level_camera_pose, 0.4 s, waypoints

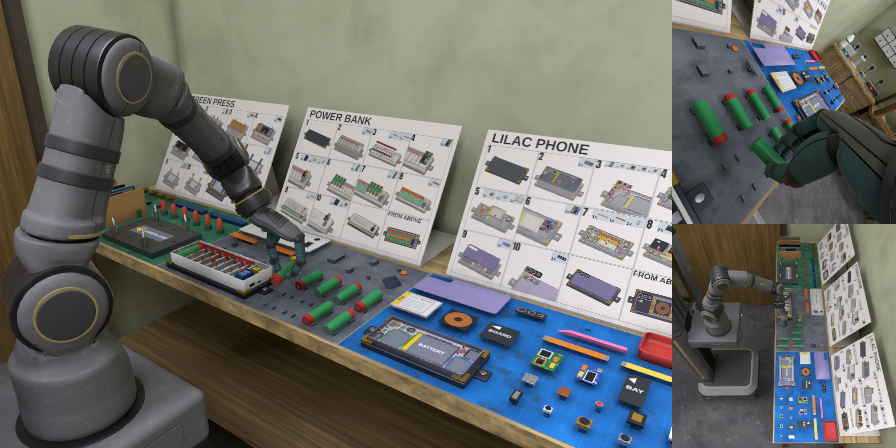R -95 423 855, -6 100 2, 93 6 -37, 13, tips 13 25 104, 17 51 105, 4 51 106. Base. Camera 494, -1 37 93, 100 2 0
R476606464494600502593506463013t500500500i500500500m500500500 B500500500

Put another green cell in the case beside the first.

R463604475479597490590523538000t500506499i500496499m500496498 B500501500
